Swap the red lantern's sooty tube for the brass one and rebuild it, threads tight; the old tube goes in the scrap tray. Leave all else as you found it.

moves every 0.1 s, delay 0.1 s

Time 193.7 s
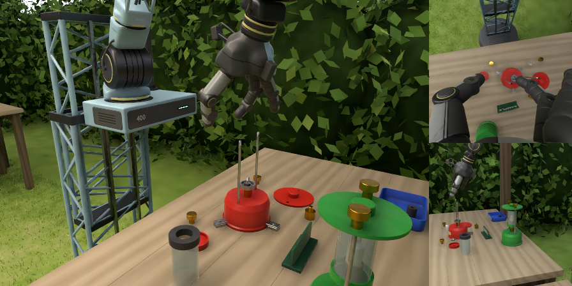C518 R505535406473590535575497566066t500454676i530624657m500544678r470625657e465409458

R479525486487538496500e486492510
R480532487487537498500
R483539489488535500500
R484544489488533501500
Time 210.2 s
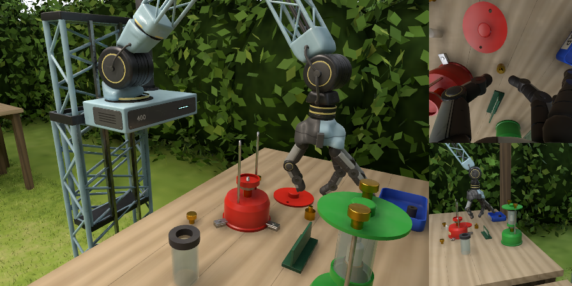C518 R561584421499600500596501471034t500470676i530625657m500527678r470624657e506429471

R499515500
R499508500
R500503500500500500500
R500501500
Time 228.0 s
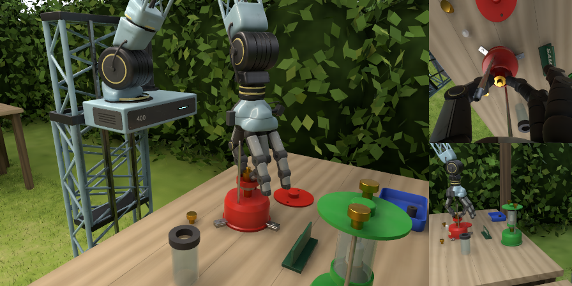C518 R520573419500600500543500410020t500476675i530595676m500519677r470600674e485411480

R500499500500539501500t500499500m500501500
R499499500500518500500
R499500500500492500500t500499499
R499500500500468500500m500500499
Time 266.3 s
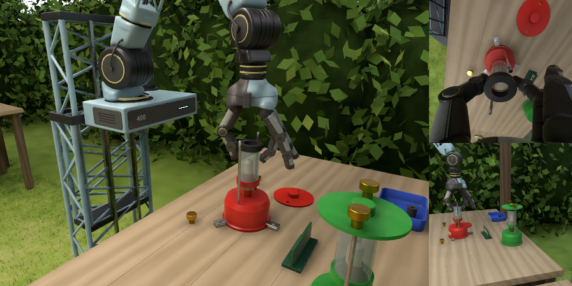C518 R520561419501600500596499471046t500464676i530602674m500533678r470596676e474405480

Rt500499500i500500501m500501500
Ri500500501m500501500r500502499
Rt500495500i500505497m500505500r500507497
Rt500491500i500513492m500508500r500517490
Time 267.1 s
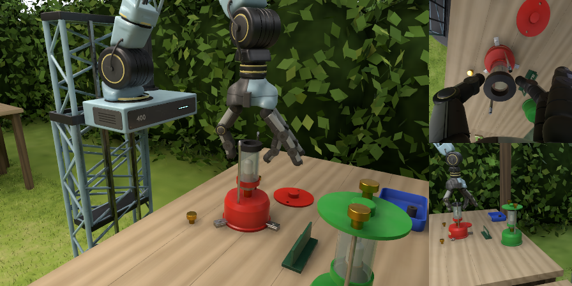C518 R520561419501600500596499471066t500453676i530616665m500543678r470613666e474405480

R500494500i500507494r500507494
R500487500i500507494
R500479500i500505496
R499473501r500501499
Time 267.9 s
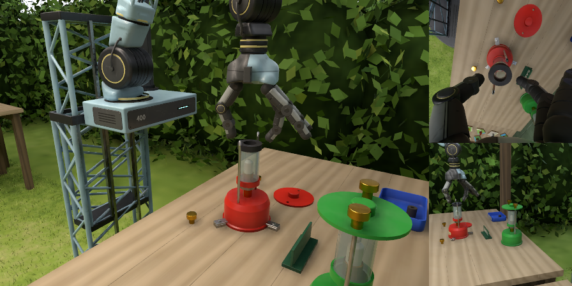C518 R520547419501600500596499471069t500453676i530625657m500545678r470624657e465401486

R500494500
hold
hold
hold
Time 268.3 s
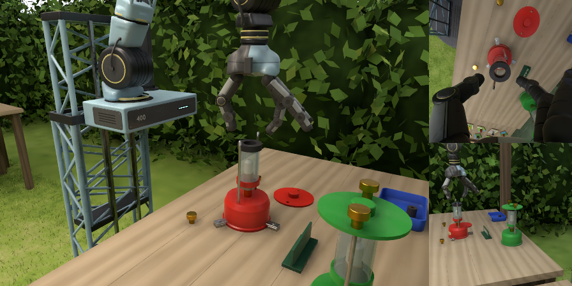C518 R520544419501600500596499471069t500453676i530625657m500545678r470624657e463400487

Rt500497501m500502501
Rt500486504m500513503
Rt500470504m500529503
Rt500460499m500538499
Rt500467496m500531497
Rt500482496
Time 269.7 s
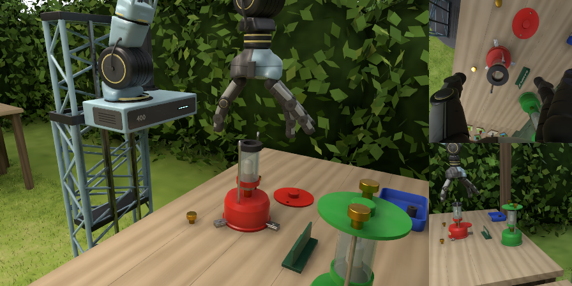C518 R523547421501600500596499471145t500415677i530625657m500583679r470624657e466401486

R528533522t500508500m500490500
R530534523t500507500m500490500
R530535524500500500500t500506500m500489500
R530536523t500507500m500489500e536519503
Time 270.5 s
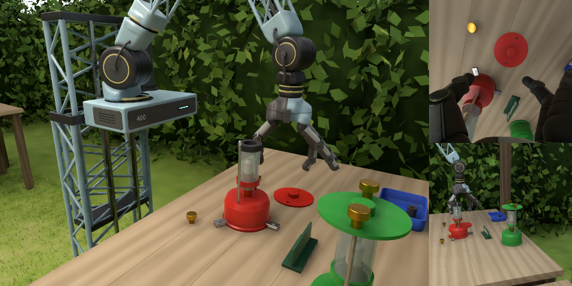C518 R548576441499600500596501471100t500433676i530625657m500556678r470624657e495415486

R520533516t500509500m500489493
R514527510t500510500m500489488
R507519505t500510500m500489485
R502513502t500509499m500496492
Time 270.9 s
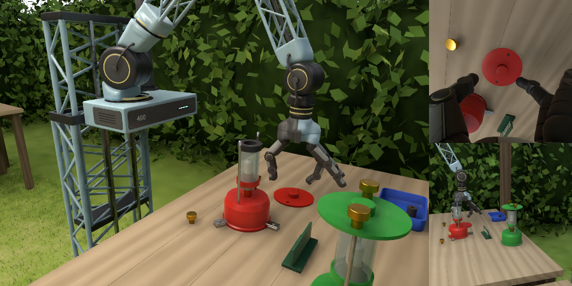C518 R557591448500600500596500471075t500442676i530625657m500541671r470624657e507425486

R500508501t500509495m500496495
R500504500t500510490m500497498
Rt500511486
R500500500t500510487
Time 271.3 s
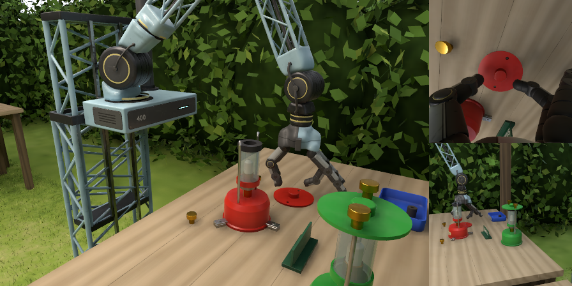C518 R558595448500600500596500471056t500455671i530625657m500534661r470624657e510427485

Rt500503493
Rt500501497
Rt500500499
Rt500502500
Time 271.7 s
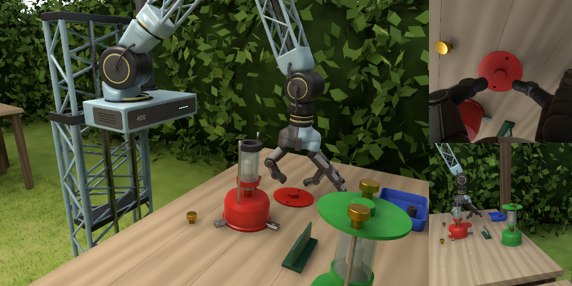C518 R558595448500600500596500471046t500464659i530625657m500533660r470624657e510427484

Rt500500503i500499501m500496499r500499501
Rt500499501i500499500m500500499r500501500
R499504500t500500499m500499499
R499512499499501500500t500502498i500502498m500502500
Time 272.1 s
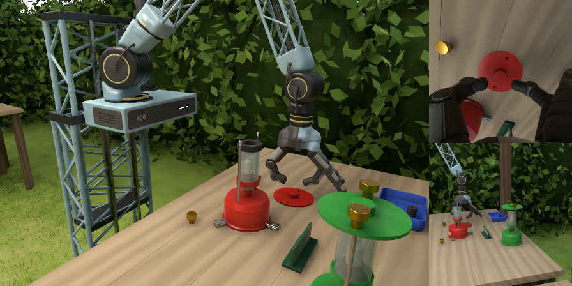C518 R558595448500600500596500471044t500464660i530624658m500531660r470625657e510427484

R500518499
R501520500
R499517500t500501500i500503497m500497501
R500511499500500500500t500505500m500495500
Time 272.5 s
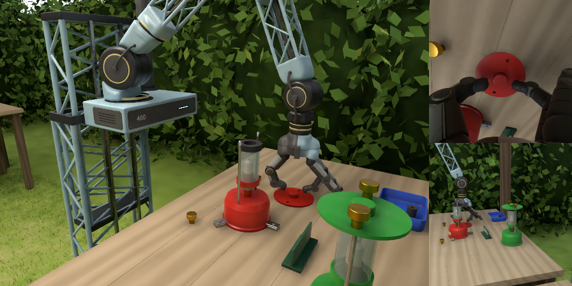C518 R558602448500600499595500470044t500465658i530623659m500532660r470625656e514432483

R500505500t500507500m500495500
R500502500m500495500
Rt500504500m500495500
Rt500503500m500496501
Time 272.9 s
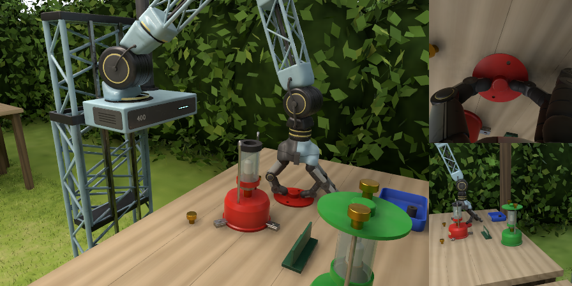C518 R558605448500600499595500470035t500470658i530621660m500528660r470625656e515434482

Rm500496500
Rt500503500m500501500
Rt500501499i500503497m500496499r500499501
Rt500508496i500500499m500485493r500496503
Rt500514493i500497503m500475487r500492506
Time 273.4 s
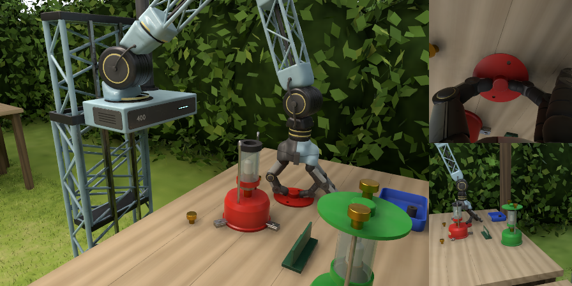C518 R558605448500600499595500470028t500473658i530621660m500524660r470625657e515434482

Rt500516492i500494505m500474485r500493506
Rt500517491i500494505m500473484r500492506
Ri500493505m500472484r500492506
Rt500517491i500493505r500492506
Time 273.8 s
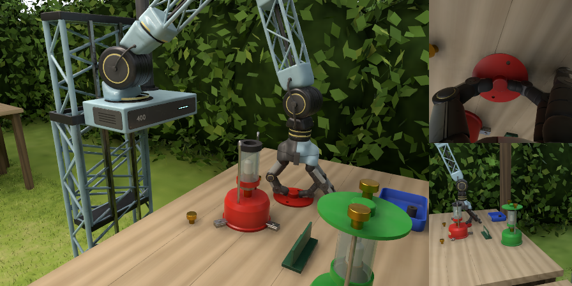C518 R558605448500600499595500470024t500474657i530616665m500522659r470617664e515434482

R499499500r500492505
R499498500i500493504r500492505
R499497500r500492505
R500496500i500494504r500492505
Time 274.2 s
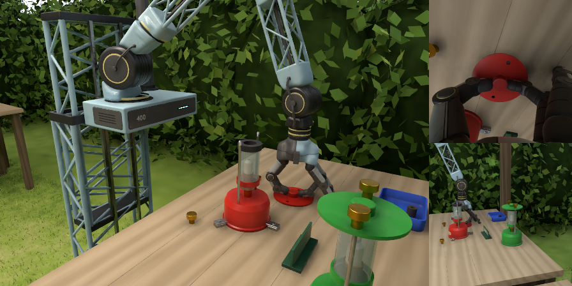C518 R558605448501600499595499470024t500474657i530610668m500522660r470609669e515433481

R500491500i500492505r500492505
R500482500
R500471500i500497501r500496502
R500459500i500499500e480477517
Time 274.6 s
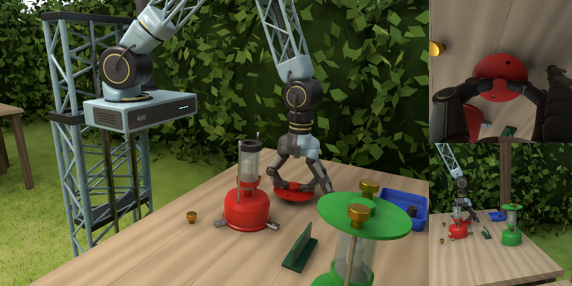C518 R558599448500600499595500470024t500474657i530601674m500521660r470600674e513431483

R500452500i500498501
R500448500i500496502r500498501
R498447498
R494447495
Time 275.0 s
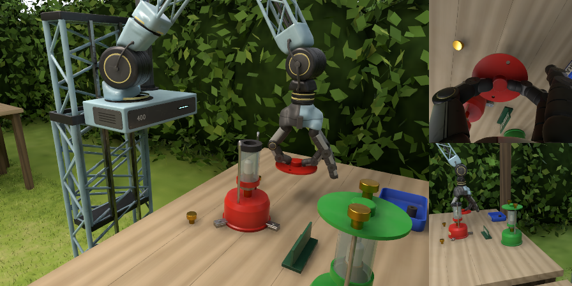C518 R558578448501600499595499470024t500474657i530598675m500521660r470598675e501419490

R489449492
R485451488i500498501r500499500
R479454484
R474459480
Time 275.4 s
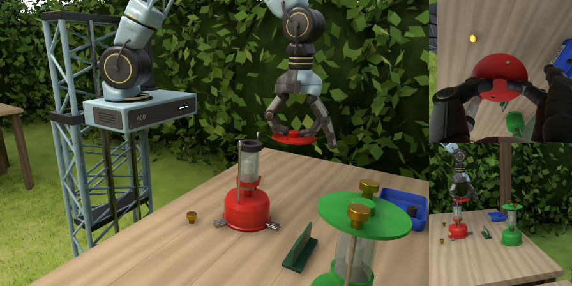C518 R552555444501600499595499470024t500474657i530597676m500521660r470597676e485408493

R469465476i500499500r500498501
R466470473
R462476471
R460483470
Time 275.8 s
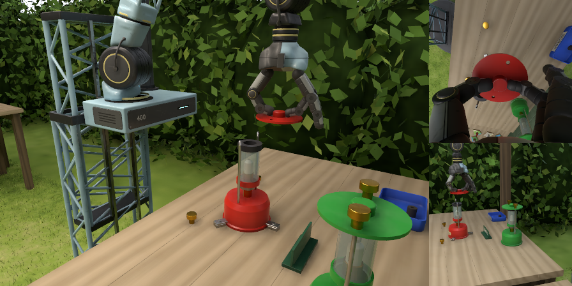C518 R540542435501600499595499470024t500474657i530595676m500521660r470595676e470401493

R462492471
R467500474
R476508481e500501496
R486514490
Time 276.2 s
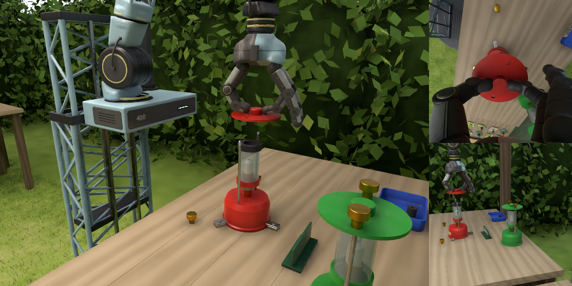C518 R524538422500600500595499470024t500474657i530595676m500521660r470595677e461399490

R495516497
R498513498
R499509499
R500506501
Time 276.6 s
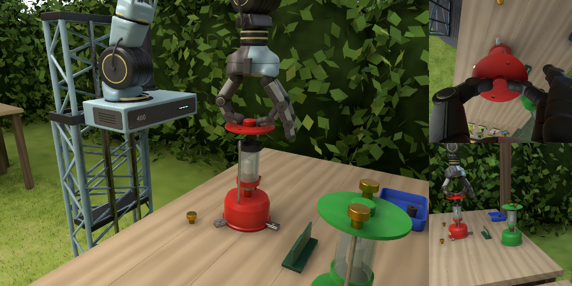C518 R520545419500600500595500470024t500474657i530595676m500521660r470594677e464400488

hold
R500500500
hold
hold
hold
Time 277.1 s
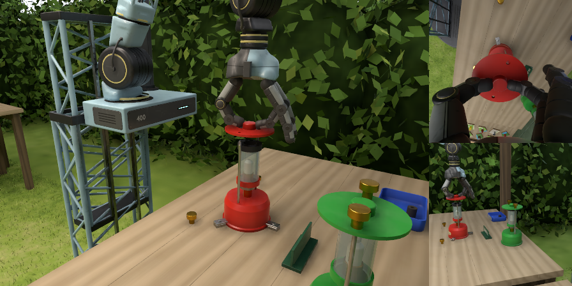C518 R520546419500600499595500470024t500474657i530595676m500521660r470594677e465401488

hold
hold
R500500500
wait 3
R500502500
R500504500
R500506500
R500507500
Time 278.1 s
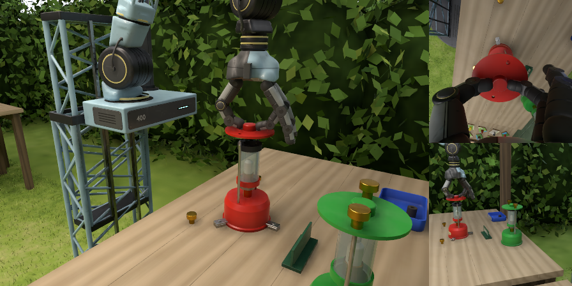C518 R520547419500600499595500470024t500474657i530595676m500521660r470594677e466401487

R500506500
R500504500
R500503500
R500503500
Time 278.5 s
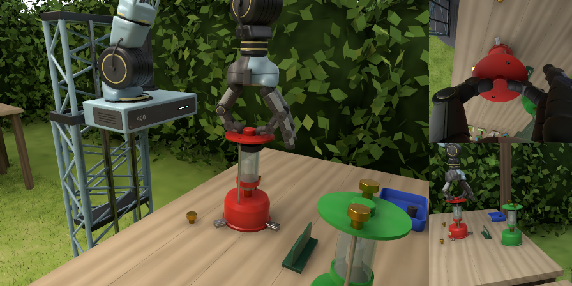C518 R520550419500600499595500470024t500474657i530595676m500521660r470594677e468402486

hold
hold
hold
R500503501
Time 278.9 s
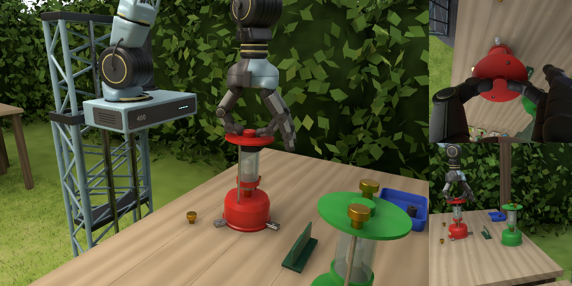C518 R520551419500600499595500470024t500474657i530595676m500521660r470594677e468402486

R500506501500499500500
R500507500
R500505500
R500503500
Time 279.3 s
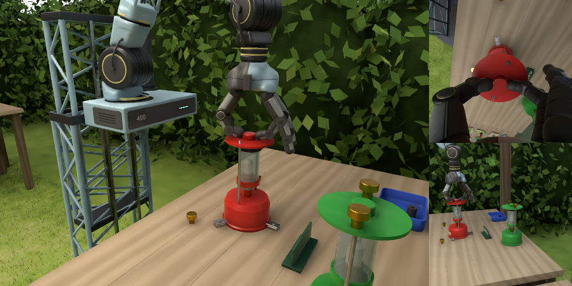C518 R520553420500600499596500470024t500474657i530595676m500521660r470595677e470403485

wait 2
R500500500t500509496m500484492
R500499500t500499500m500499500
Rm500501500
Rt500499500
hold
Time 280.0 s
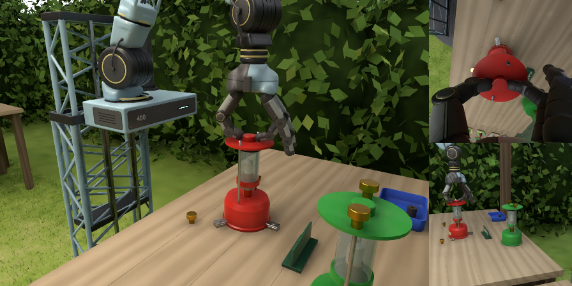C518 R520553420500600499596500470026t500473658i530595676m500522660r470594677e470403485

Rt500499500m500501500
Rt500495500i500502499m500505500r500502499
Rt500491500i500515492m500510499r500516491
Ri500517491r500519489
Rt500496500i500516490m500505500r500519488
R500499500t500499500i500514489r500515489
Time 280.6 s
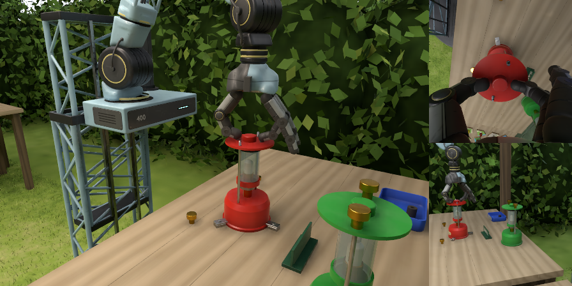C518 R520553420500600499596500470042t500466658i530607670m500531660r470607670e470403485

R500493500t500501500i500512490r500511491
R500486500i500509493r500507494
R500479500r500504497
R500477500
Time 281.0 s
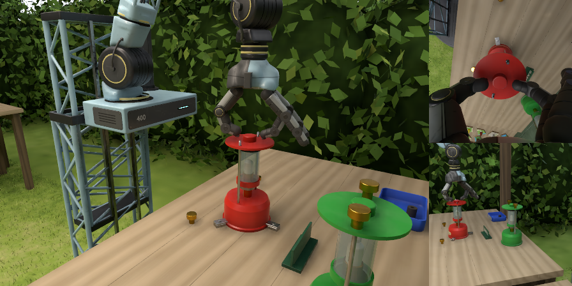C518 R520550419500600499596500470045t500465658i530623658m500533660r470622659e468402486

R500481500
R499487500
R500493500
Ri500500499
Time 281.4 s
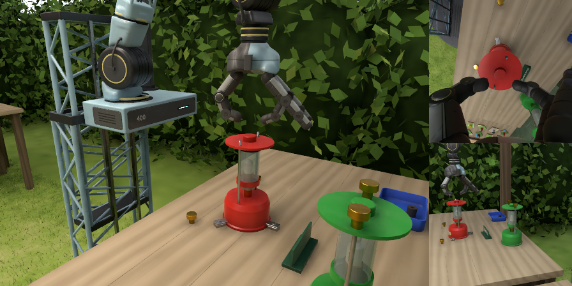C518 R520543420500600499596500470044t500465658i530624657m500533660r470625657e463399488

hold
Ri500501499
hold
Rt500493508m500506507
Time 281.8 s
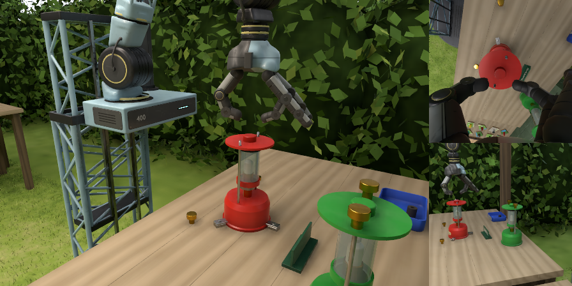C518 R520541420500600499596500470044t500465658i530624657m500533660r470625657e462399489

Rt500476518m500524517
Rt500458519m500544518
Rt500453510m500547509
Rt500464501
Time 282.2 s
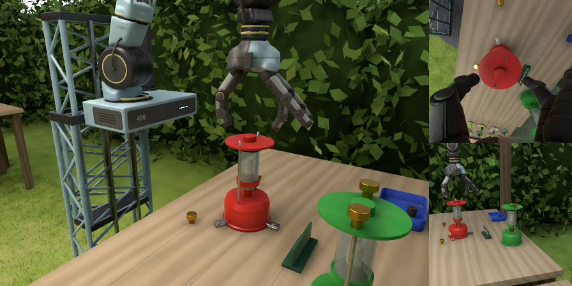C518 R520541420500600499596500470111t500435678i530625657m500569679r470625657e462399489

Rm500514498
hold
hold
R498490500500495500500t500501500m500498500
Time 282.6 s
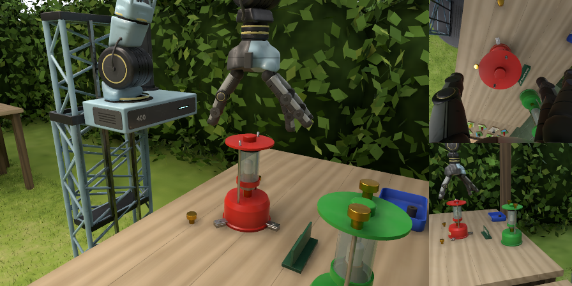C518 R520541420500600499596500470152t500408676i530625657m500591678r470625657e462399489

R495481500500488500500t500505500m500494500
R488477499500478500500t500508500m500491500
R481480497501470500500t500510499m500490500
R474490496501466500500t500510499m500490500
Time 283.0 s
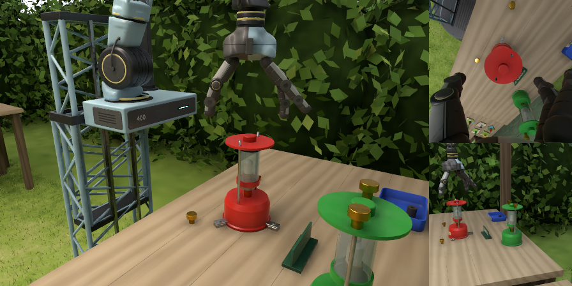C518 R516534419500600499600500495145t500414677i530625657m500582678r470624657e456397490

R471500495500465500500t500509500m500490500
R471509496500465500500t500507500m500490500
R471516496500466500500t500507500m500489500
R471522496501466500500t500506500m500489500
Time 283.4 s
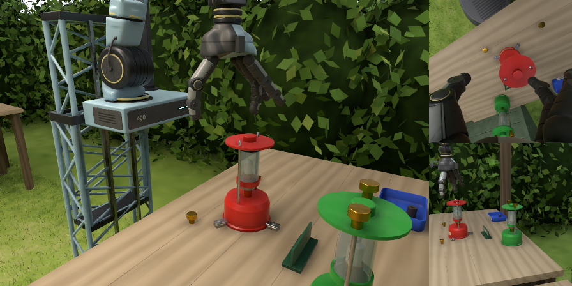C518 R506534418501600500591500541124t500424676i530625657m500571678r470624657e448396490

R472528496500467500500t500507500m500489500
R474534496500469500500t500508500m500489500
R476539497500470501500t500508499m500489500
R479544497500472500500t500509499m500489500e521509478
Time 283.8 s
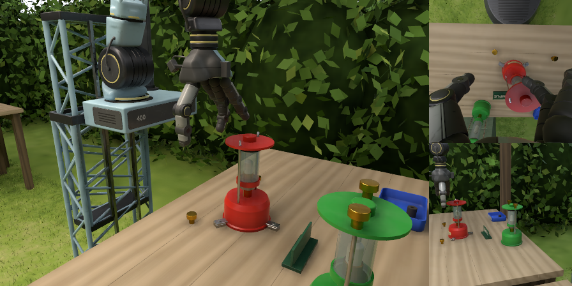C518 R492548416500600501556499583100t500433676i530625657m500556678r470624657e449396486

R483548498500476500500t500509500m500489500
R487550499499479500500t500509500m500488500
R491551499499483500500t500509500m500488500
R495550500500488500500t500509500m500488500
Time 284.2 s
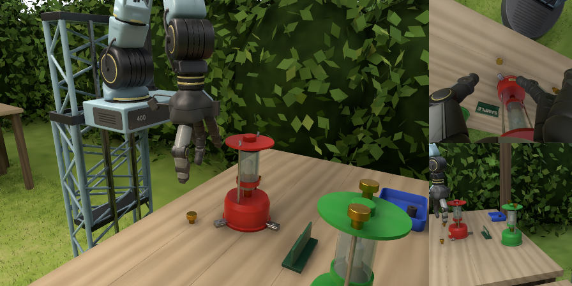C518 R486567415500600500526500597079t500441676i530625657m500544678r470624657e459402473

R498545500500493500500t500509500m500489500
R499538500t500510500m500495500
R499528500t500511500m500495500e505515471
R500518500t500512500e501510479
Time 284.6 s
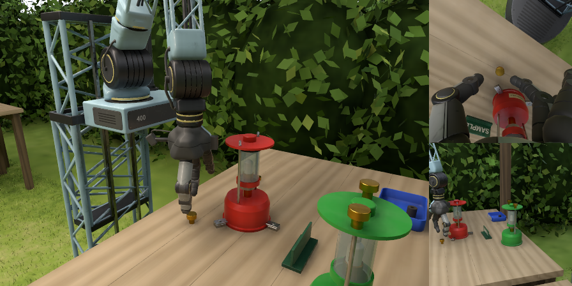C518 R484589415499600501514500599054t500453676i530625657m500531678r470624657e468411456

R500511500t500512500e501506488
R500506501t500508500e501504494
R500503501t500506499i500497502m500489497r500499501e501502498
Rt500501500i500500501m500500499r500500499e500500499
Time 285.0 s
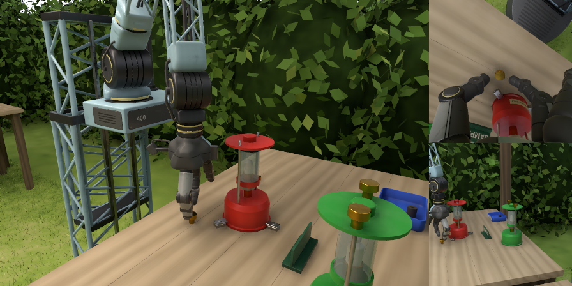C518 R484593415499600500514500599039t500465676i530625657m500528678r470624657e469415450

R500500500t500504500m500502501
Ri500502499r500502498
Rr500505496
Rm500501500
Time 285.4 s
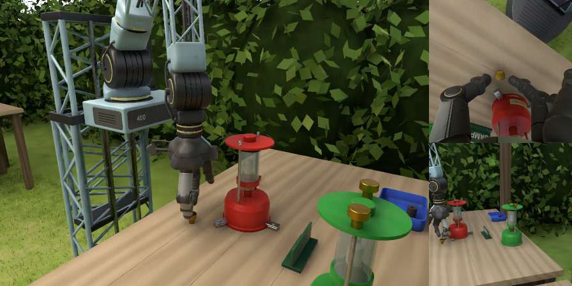C518 R484593415499600500514500599036t500468676i530625657m500527678r470621661e469415450

Rr500502498
hold
R500501500
R500505500500500499500
R500510500
